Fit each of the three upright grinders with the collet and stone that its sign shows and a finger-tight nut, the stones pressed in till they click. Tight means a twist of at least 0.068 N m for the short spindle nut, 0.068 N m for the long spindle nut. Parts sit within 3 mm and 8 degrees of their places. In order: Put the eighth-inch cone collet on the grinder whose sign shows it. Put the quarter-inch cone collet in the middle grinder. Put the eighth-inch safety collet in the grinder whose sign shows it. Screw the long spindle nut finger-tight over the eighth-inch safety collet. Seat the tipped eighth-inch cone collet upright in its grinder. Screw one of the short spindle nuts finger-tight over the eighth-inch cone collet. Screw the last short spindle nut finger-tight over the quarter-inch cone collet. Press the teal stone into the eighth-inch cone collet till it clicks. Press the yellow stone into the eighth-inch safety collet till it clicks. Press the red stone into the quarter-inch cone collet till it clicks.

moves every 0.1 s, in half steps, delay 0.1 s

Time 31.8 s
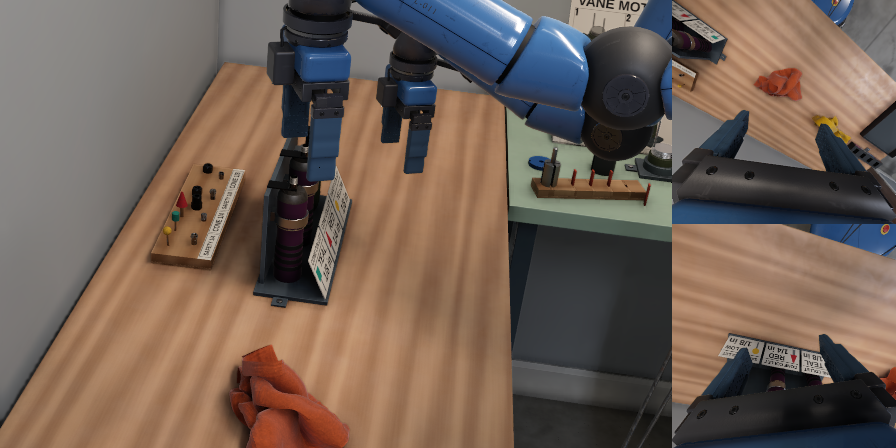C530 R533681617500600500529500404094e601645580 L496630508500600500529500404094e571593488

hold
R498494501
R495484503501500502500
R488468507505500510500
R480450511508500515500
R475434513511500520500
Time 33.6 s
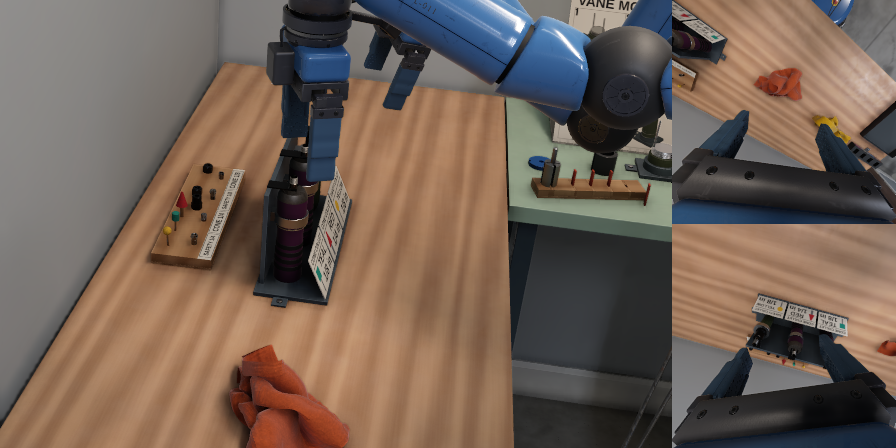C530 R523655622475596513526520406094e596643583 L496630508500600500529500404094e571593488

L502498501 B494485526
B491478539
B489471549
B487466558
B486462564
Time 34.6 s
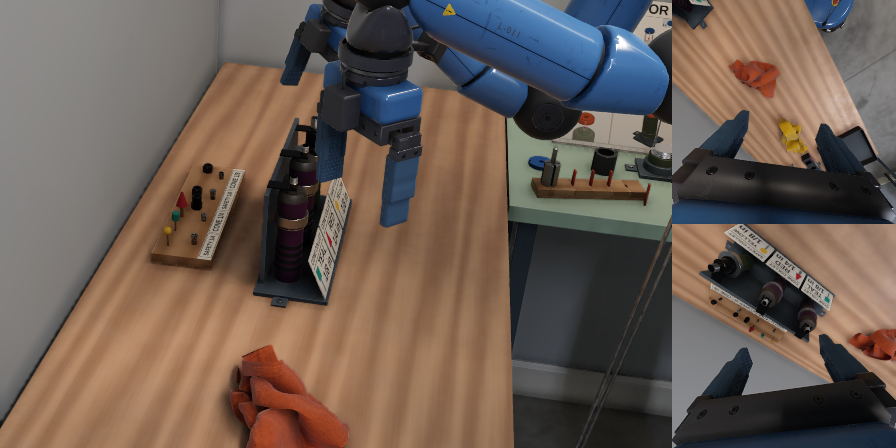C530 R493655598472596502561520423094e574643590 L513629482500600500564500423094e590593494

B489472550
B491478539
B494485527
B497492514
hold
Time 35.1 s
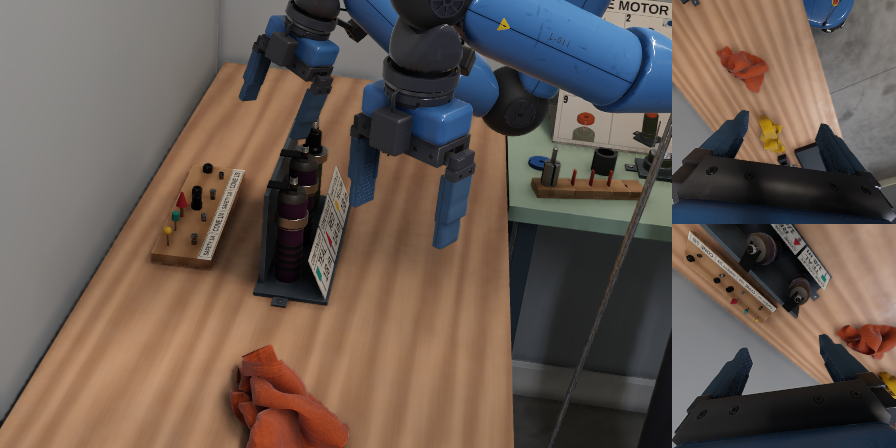C530 R484655586472596498572520434094e566643591 L521629475500600500575500434094e595593497

hold
hold
hold
hold
hold
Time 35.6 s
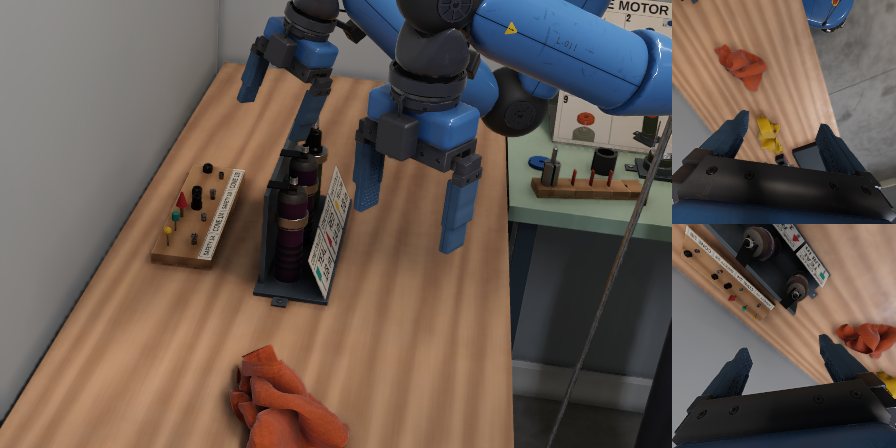C530 R484655585472596498572520434094e566643591 L521630474500600500575500434094e595593497

R493504510499508498460
R485508521497516495460
R473514540496530493460
R459522559493544488500
R449526572491556481500
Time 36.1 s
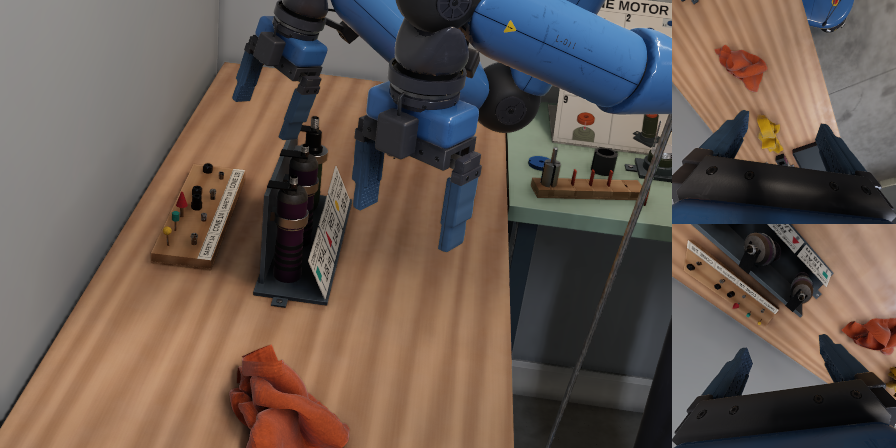C530 R479658592477597500560515422087e560641593 L521630474500600500575500434094e595593497

R445528580492560477460
R444528581493560475460
R447528578495560475470
R455522566496552484500
R466518552499540496500
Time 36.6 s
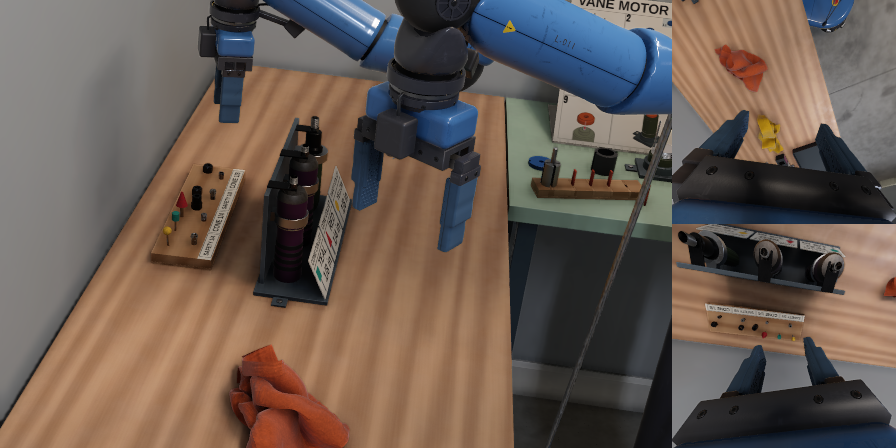C530 R464666613499600500510500401050e539629602 L521630474500600500575500434094e595593497

R477512535500528500500
R487506521502516501500
R493500508501508502500
hold
R500500500
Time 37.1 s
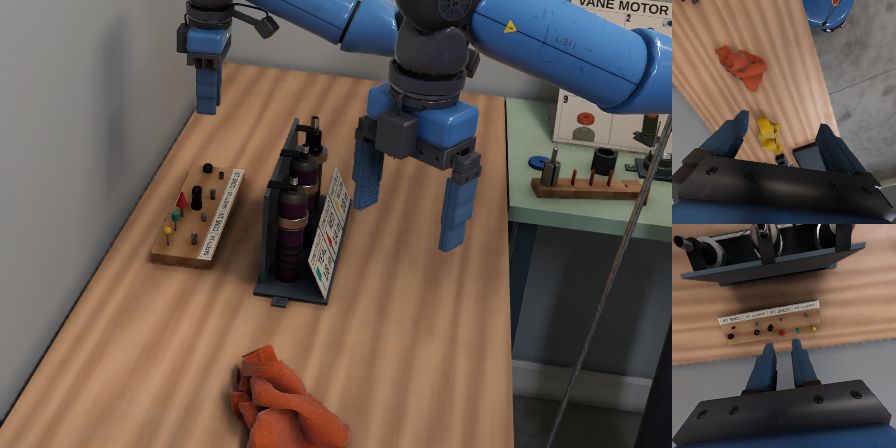C530 R459668620500600500491500400024e536626604 L521630474500600500575500434094e595593497

hold
L500500500
R502508501e500510500 L502510501e500510500
R502526501e500526500 L502526501e500528500
R500540500e500538500 L500540500e500540500
R498546499e500542500 L498546499e500542500
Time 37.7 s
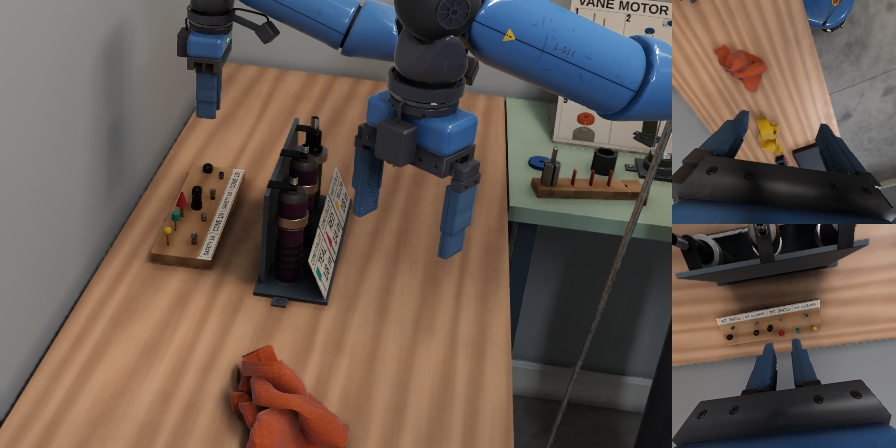C530 R460673620500600500491500400024e536631604 L522634474500600500575500434094e595598497

R498548499e500542500 L500548500e502544501
R500542500e500540500 L500542500e500542500
R502528499e498538499 L500528500e498536499
R502510501e498522499 L502510501e498520499
R502500501
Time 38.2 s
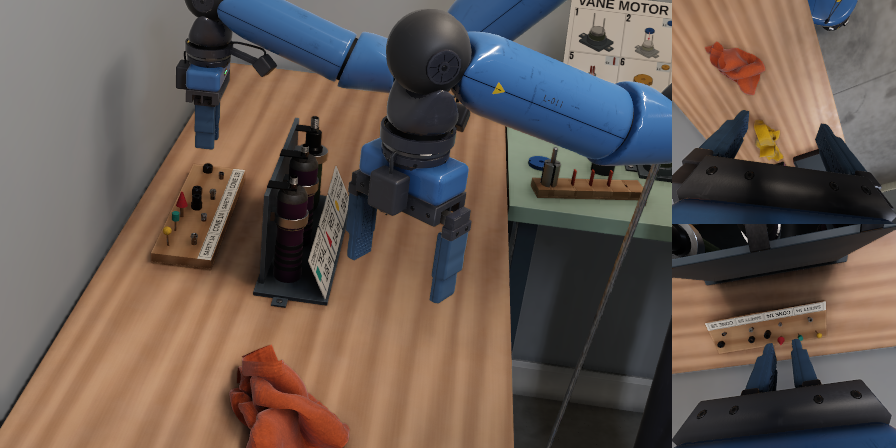C530 R459683620500600500491500400024e536641604 L521645474500600500575500434094e595608497

hold
hold
hold
R499512502
R499528504
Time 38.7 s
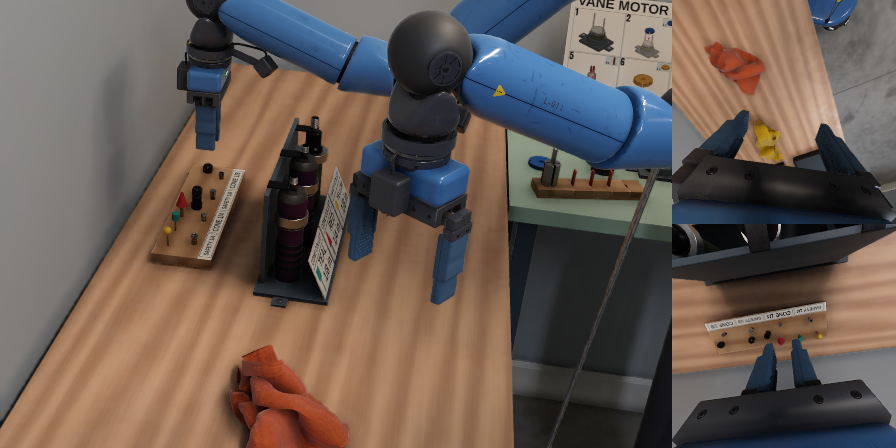C530 R459683620500600500491500400024e536641604 L521644474500600500575500434094e595608497

R498550506
R497568510
R499570510
R500560508
R498542506
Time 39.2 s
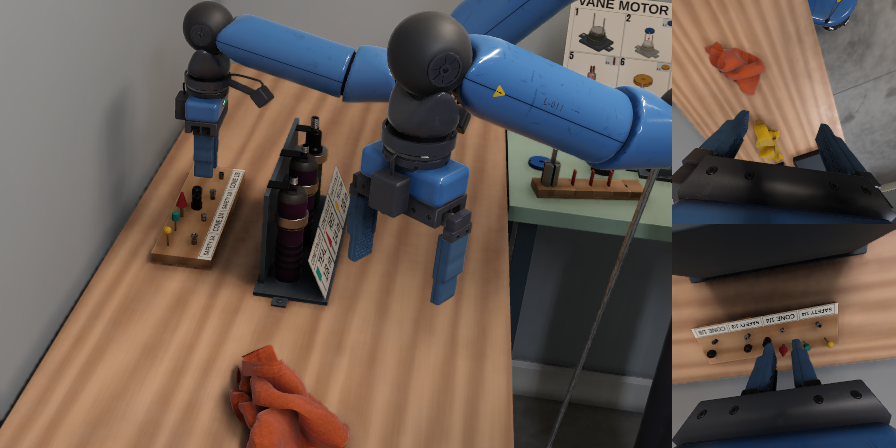C530 R459699622500600500491500400024e537641605 L521644474500600500575500434094e595608497

R499524504
R499510502
hold
hold
hold
hold
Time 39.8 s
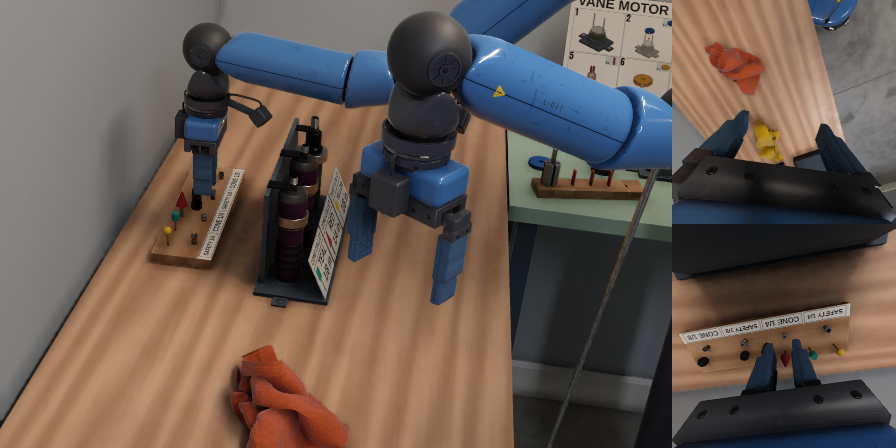C530 R458704623500600500491500400024e536641605 L521644474500600500575500434094e595608497

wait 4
R501500498
hold
hold
hold
R502500501500508500500
R500502500500518500500
R500504500500534500500
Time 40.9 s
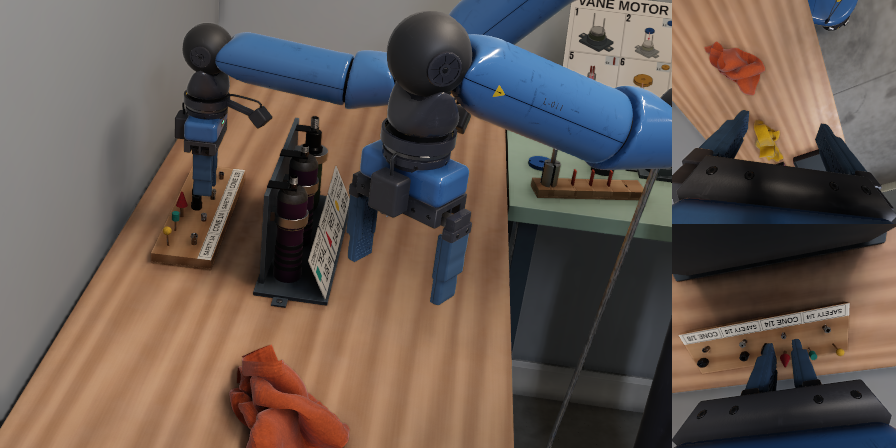C530 R459704623500600500487500401024e536641605 L521644474500600500575500434094e595608497

R500506500500550500500
R500508500500562500500
R500510500500566500500
R500508500500558500500
R500506500500546500500
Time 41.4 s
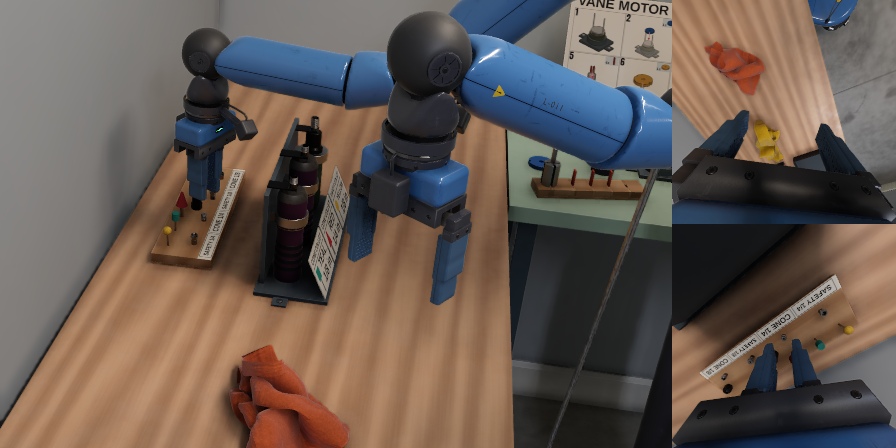C530 R458707623500600500439500421024e536641605 L521644474500600500575500434094e595608497

R500504500500532500500
R500502500500518500500
R500500500500508500500
hold
hold
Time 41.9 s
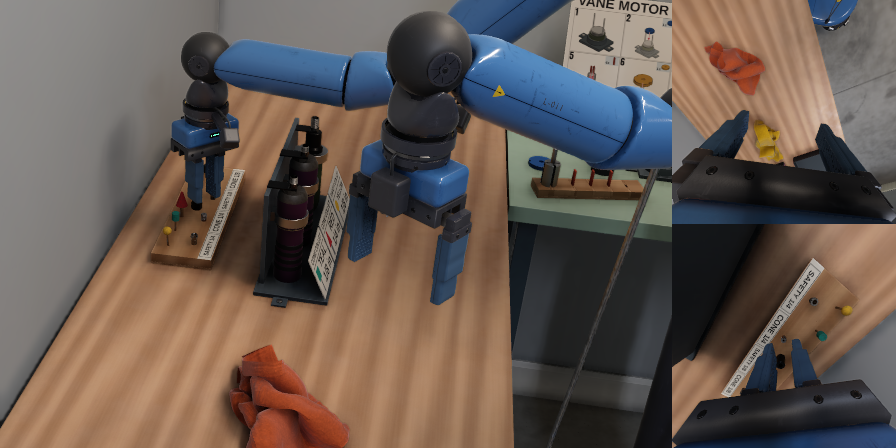C530 R458708623500600500423500436024e536640605 L521644474500600500575500434094e595608497

hold
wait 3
R500508500
R500518500
R499528502
R499536504
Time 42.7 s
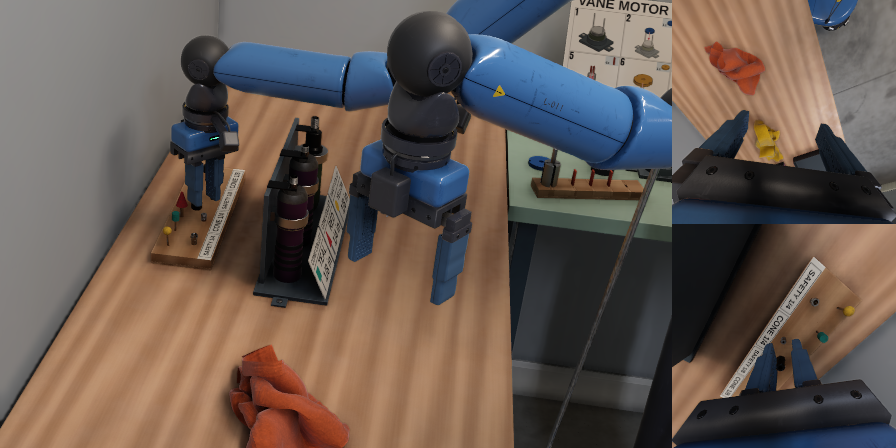C530 R458710623500600500424500436024e535640606 L521644474500600500575500434094e595608497

R501532502
R502522501
R500512500
R500504500
hold
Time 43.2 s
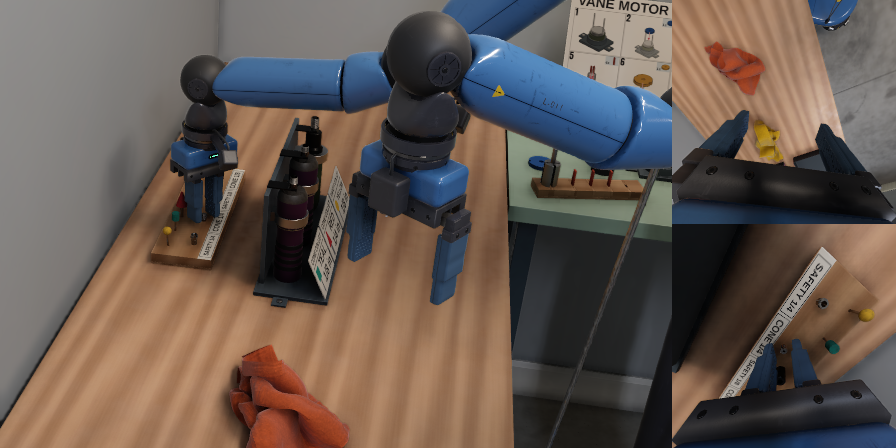C530 R458717623500600500424500436024e533638606 L521644474500600500575500434094e595608497

R500500500500500500476
hold
hold
hold
hold
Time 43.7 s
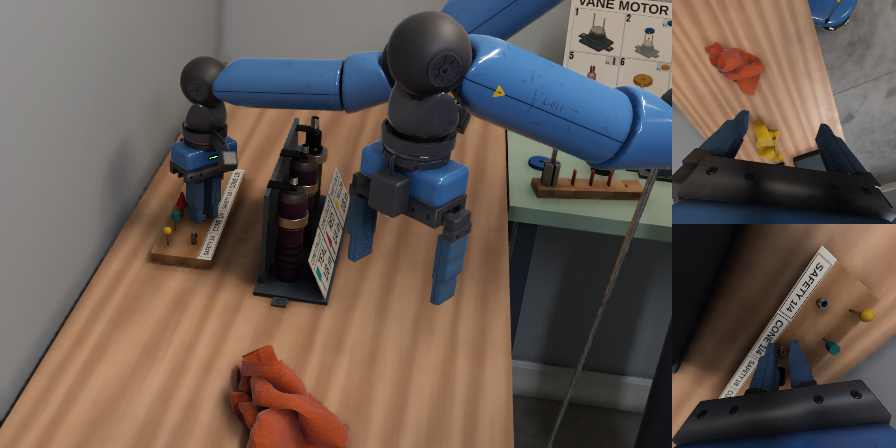C530 R458717623500600500424500436008e533638606 L521644474500600500575500434094e595608497

hold
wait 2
R500494500 L500496500
R500482500e502486499 L500482500e500484500
R500466500e502470501 L502466501e500468500
R502454501e504464499 L502452501e500458500
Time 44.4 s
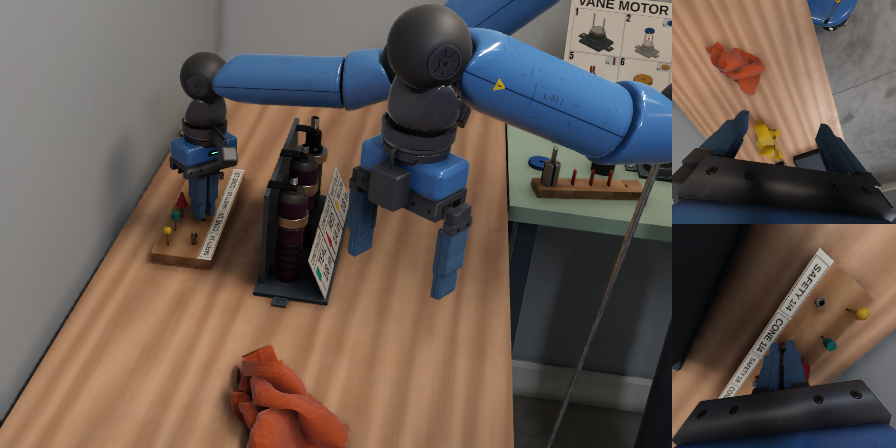C530 R458713623500600500424500436008e534635606 L521640474500600500575500434094e595604497

R502452501e504464499 L502452501e498458499
R502458501e502464501 L500458500e500460500
R500462500e502462501 L500464500e500462500
R500466500e502462501 L500466500e500464500
R500472500e500460500 L500472500e502466501
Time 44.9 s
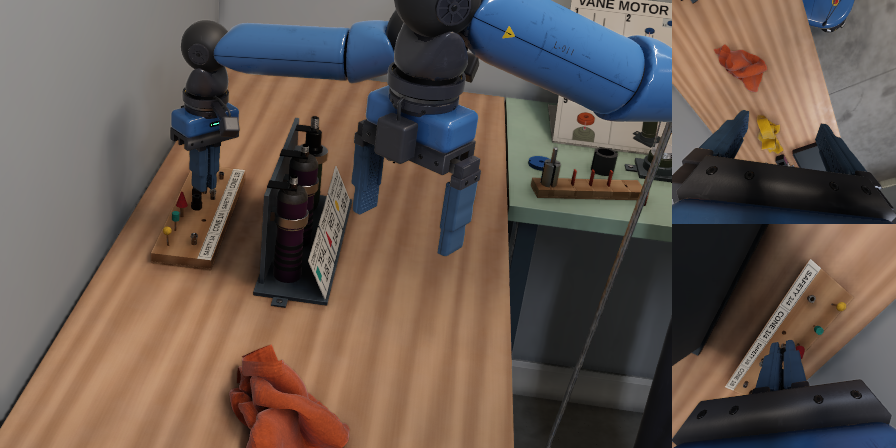C530 R458701623500600500424500436008e534625606 L521629474500600500575500434094e594593497

Re498470501 Le502480501
hold
L502500501
hold
hold
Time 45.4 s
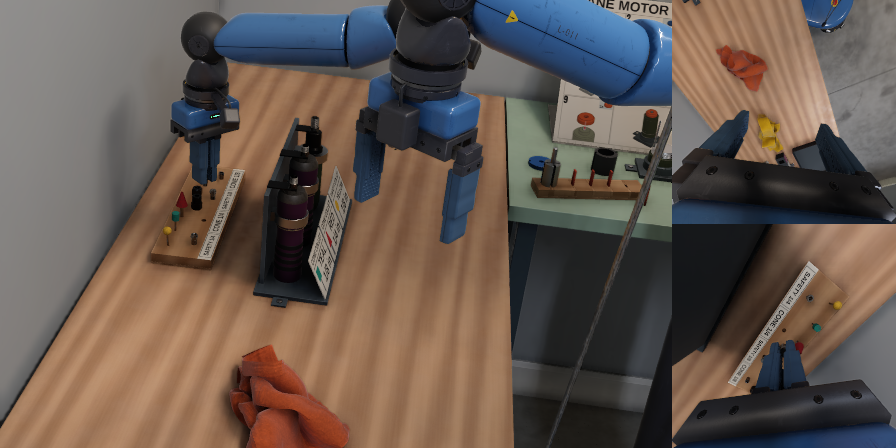C530 R458700623500600500424500436008e533621606 L521627474500600500575500434094e595591497

R501486498
R503470497499498502500
R512450489500490500500
R523436480500482500500
R532432470500472500500
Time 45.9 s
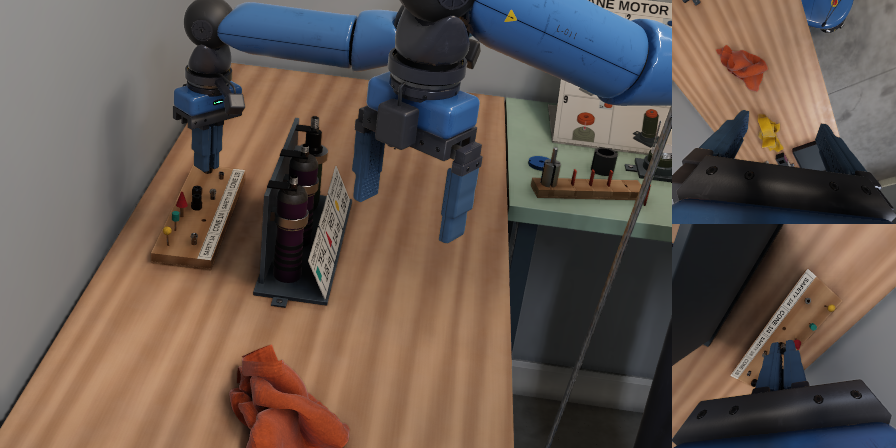C530 R460690621500600500428500430008e539626604 L521627474500600500575500434094e595591497

R539436460501466498500
R546444451501464498500
R552454447499464498500
R554464445499462498500
R555472441500462500500
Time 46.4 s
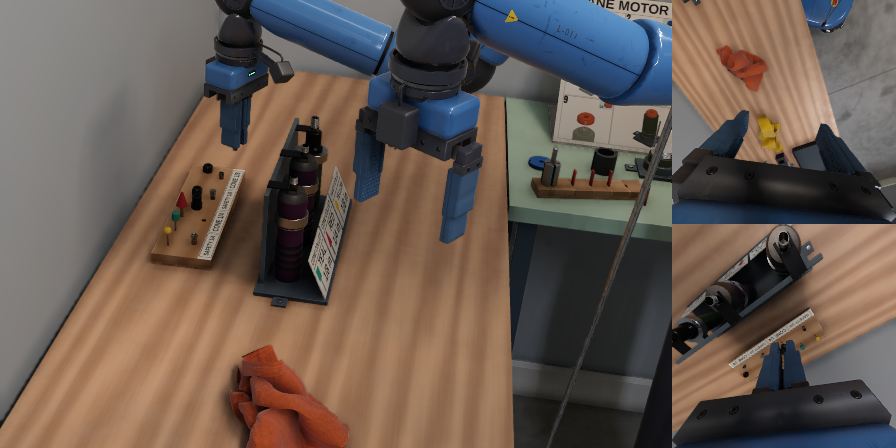C530 R473676608500600500456500410008e551634598 L521627474500600500575500434094e595591497

R558478438499464502500
R559480443501466504500
R550484450500470506500
R539490460500476508500
R527494473500484506500
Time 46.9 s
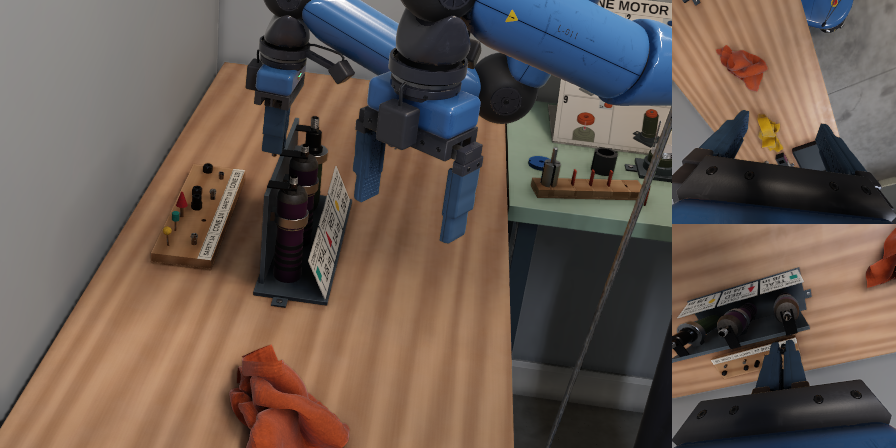C530 R487671593494600500484499401008e565641593 L521627474500600500575500434094e595591497

R515496484501492504500
R506498493499496502500
hold
hold
hold
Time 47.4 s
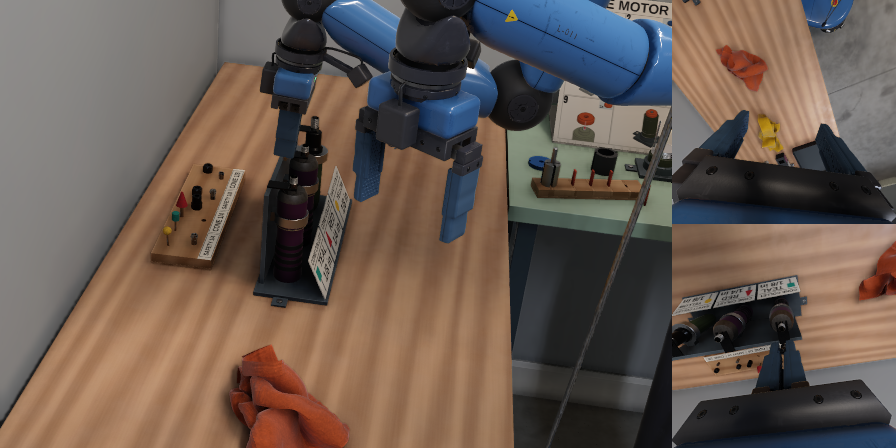C530 R489670591492600500489499401008e568642592 L521627474500600500575500434094e595591497

hold
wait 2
R509508498501500498500
R518516497499500496500
R520522498500500494500
R517524499500500492500
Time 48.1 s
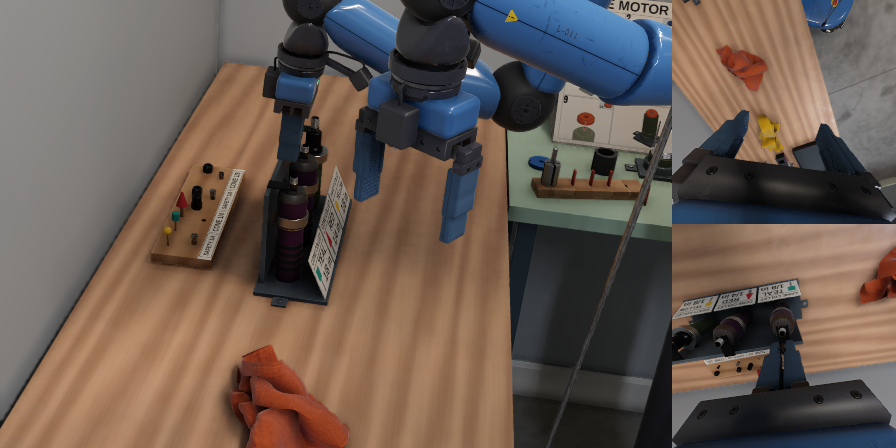C530 R492673591494600500488499401008e570642592 L521627474500600500575500434094e595591497

R511526499500500492500
R502524499500500492500
R498520499
R501522498
R504520499
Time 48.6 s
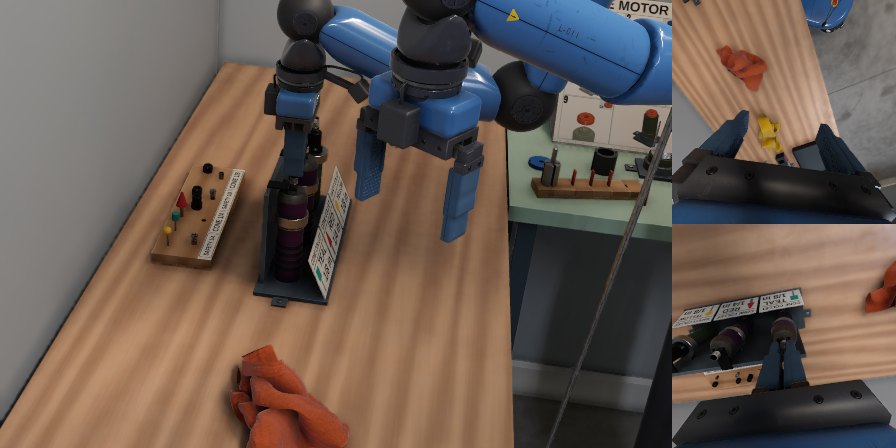C530 R493678590500600500488500401009e570642592 L522627474500600500575500434094e595591497

hold
hold
hold
R504504501
R504500501499500498511
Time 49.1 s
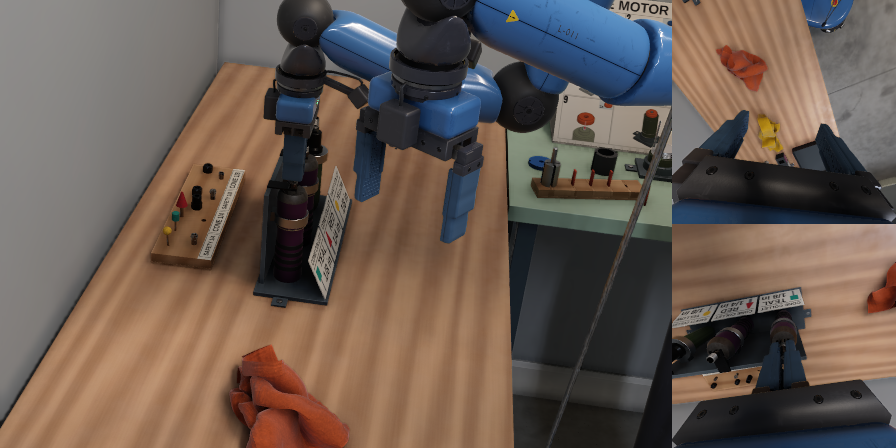C530 R493679590499600500489500401008e570642592 L521627474500600500575500434094e595591497

hold
R504500499500500500500
hold
hold
R500498500
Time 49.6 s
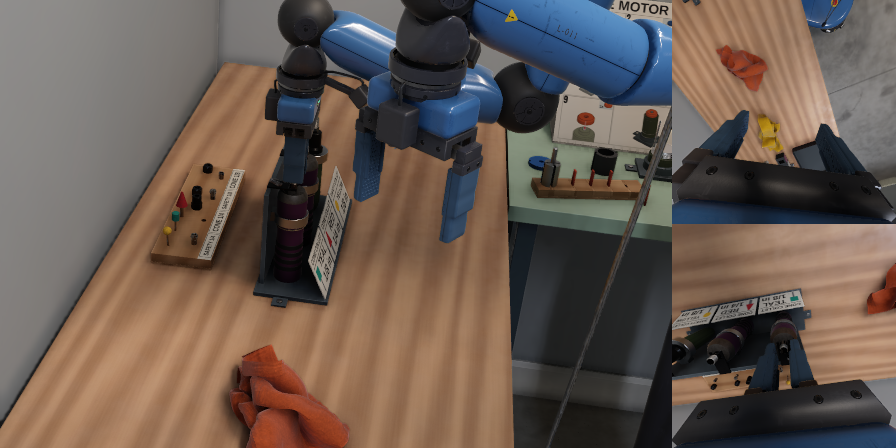C530 R494679590500600500488500401019e570642592 L521627474500600500575500434094e595591497

hold
hold
hold
R500488500499500502504
R499476502501500504500
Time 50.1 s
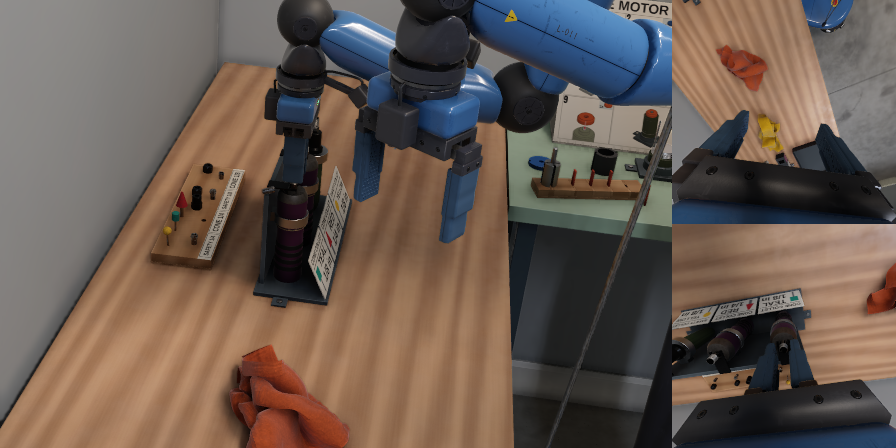C530 R493678590499600500488500401019e570642592 L521627474500600500575500434094e595591497

R496462513501504511500
R490454526500508515500
R479466548499512510500
R469486568499516502500
R463502583500520494500
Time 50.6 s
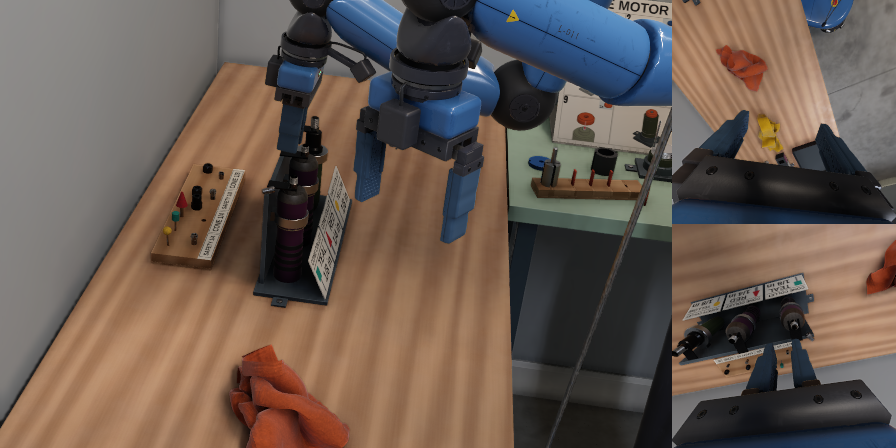C530 R489669600492600500480498402023e567642595 L522627474500600500575500434094e595591497

R458512592499522489500
R457516594499524489500
R460518592498524491500
R460518590499524496500
R462520591502524499500
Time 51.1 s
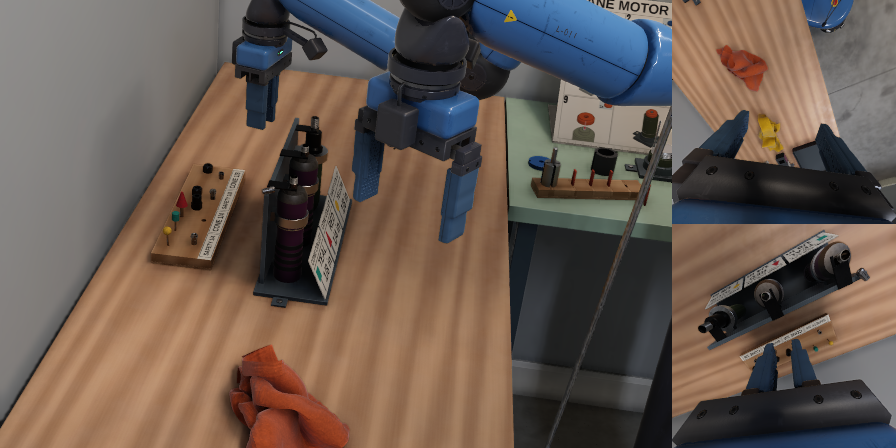C530 R477674626500600499458499409023e551634605 L521627474500600500575500434094e595591497

R460520592502522501500
R460520590501522502500
R461520589501522502500
R463520583502522501500
R467514569502518501500
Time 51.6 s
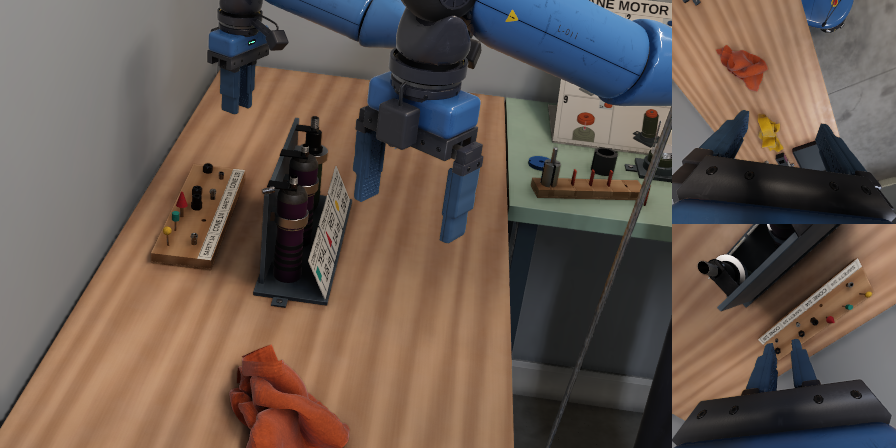C530 R466680650501600500440500420023e539623617 L521627474500600500575500434094e595591497

R476510553499514502500
R483508535499510502500
R490504520502506501500
R495500509
hold
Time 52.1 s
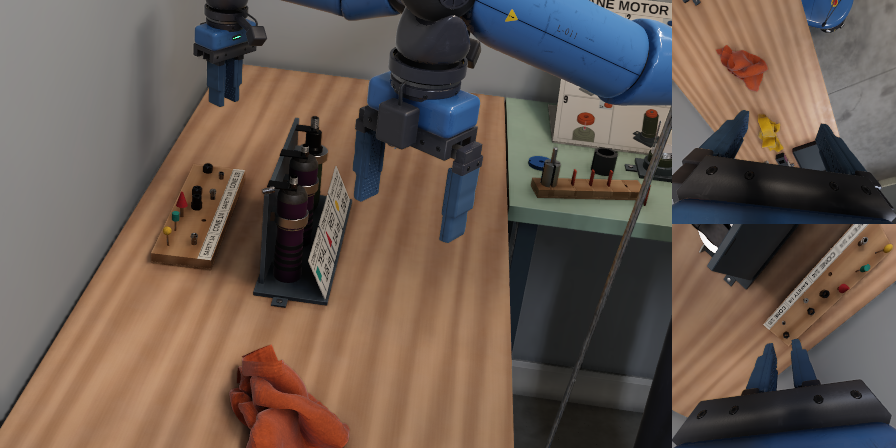C530 R462682659500600500433500425023e532614623 L521627474500600500575500434094e595591497

hold
hold
R500508500e502508501 L500508500e500508500
R500524500e500522500 L500522500e500522500
R500538500e500538500 L502538501e500538500
R500548500e500544500 L500550500e502546501
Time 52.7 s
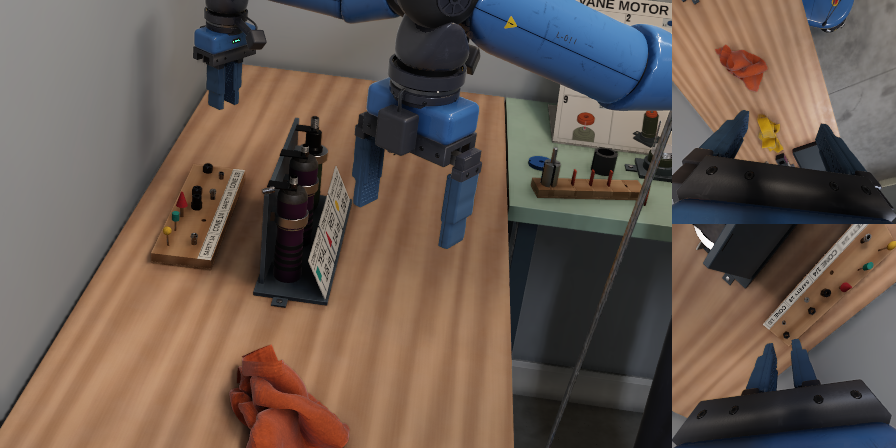C530 R462686659500600500433500425023e532619623 L521631474500600500575500434094e595595497

R500552500e500542500 L500554500e502546501
R500546500e500540500 L500546500e502542501
R500540500e500540500 L500538500e500540500
R502540501e500542500 L502538501e500542500
R502538501e502542501 L502538501e500542500
